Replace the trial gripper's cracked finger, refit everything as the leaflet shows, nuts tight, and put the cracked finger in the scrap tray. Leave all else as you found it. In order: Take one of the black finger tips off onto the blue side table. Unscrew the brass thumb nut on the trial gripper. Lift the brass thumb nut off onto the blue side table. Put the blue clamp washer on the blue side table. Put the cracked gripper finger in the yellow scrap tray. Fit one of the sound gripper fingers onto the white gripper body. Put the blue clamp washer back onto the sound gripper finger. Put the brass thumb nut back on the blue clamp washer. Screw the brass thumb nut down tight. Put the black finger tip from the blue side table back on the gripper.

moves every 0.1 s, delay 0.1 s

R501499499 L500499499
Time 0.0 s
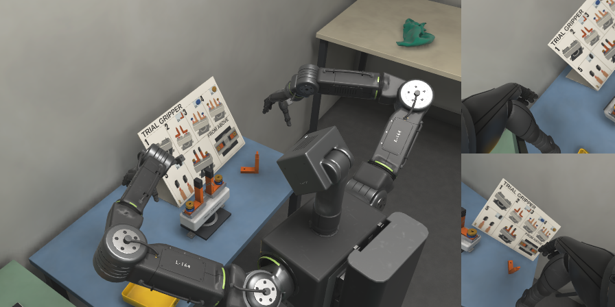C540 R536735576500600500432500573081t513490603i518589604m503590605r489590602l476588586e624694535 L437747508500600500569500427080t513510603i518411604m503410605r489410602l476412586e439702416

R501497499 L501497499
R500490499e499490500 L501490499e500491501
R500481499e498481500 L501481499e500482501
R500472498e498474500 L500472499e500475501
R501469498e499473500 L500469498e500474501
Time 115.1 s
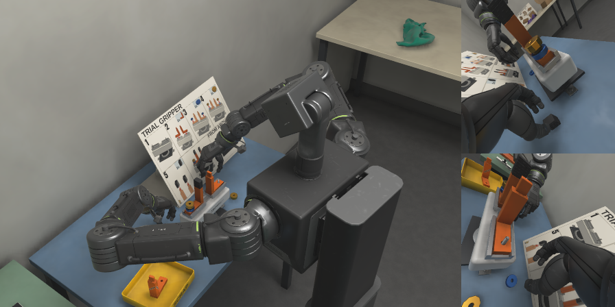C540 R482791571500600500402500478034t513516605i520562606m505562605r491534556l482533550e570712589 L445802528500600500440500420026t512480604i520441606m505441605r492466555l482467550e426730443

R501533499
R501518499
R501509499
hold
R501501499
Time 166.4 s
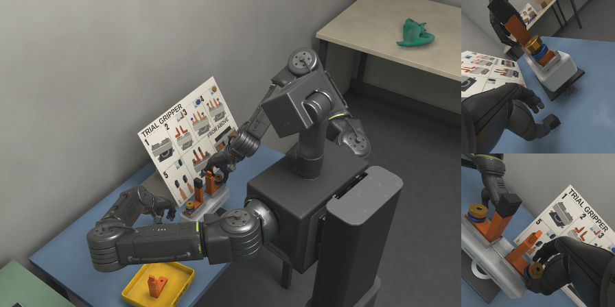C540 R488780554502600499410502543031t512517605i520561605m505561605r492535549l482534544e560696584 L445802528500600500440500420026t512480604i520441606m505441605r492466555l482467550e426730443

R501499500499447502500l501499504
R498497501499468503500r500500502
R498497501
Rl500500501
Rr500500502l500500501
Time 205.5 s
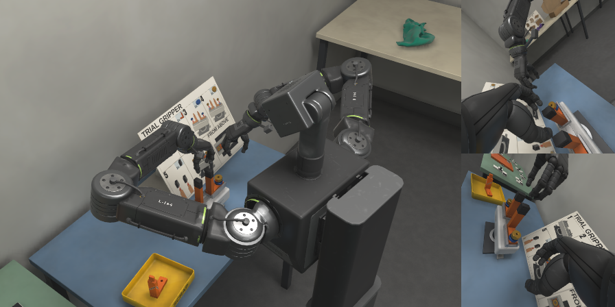C540 R504769575500600500401500486034t512516604i520562606m505563606r492533555l482532550e598706586 L476753539501600498444499417040t513487605i520434605m505435605r492466555l482467550e429702457

L467483451500486500500e499499437
L467484452499486500500
L472486459499488500500
L479490468499491500500
L487493480499494500500
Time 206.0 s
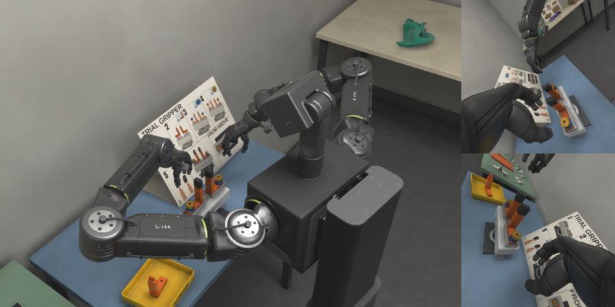C540 R504769574500600500401500486034t512516604i520562606m505563606r492533555l482532550e598706586 L462746519502600499463500407040t513487605i520434605m505435605r492466555l482467550e428703430

L493497489
hold
hold
hold
L501499499
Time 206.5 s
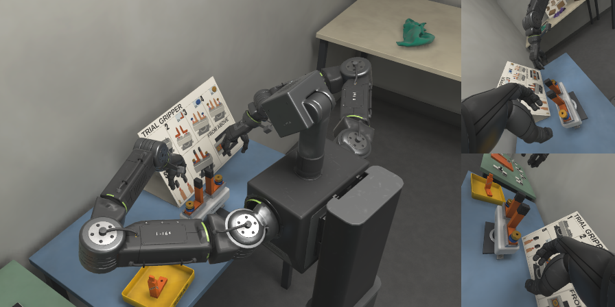C540 R504769574500600500401500486034t512516604i520562606m505563606r492533555l482532550e598706586 L459745515502600498466499406040t513487605i520434605m505435605r492466555l482467550e429704423

hold
hold
hold
hold
hold
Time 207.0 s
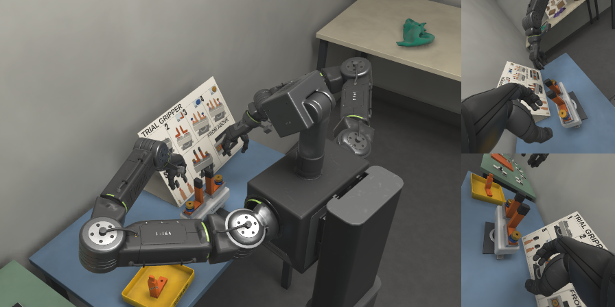C540 R504769574500600500401500486034t512516604i520562606m505563606r492533555l482532550e598706586 L459745515502600498466499406040t513487605i520434605m505435605r492466555l482467550e429704423

done
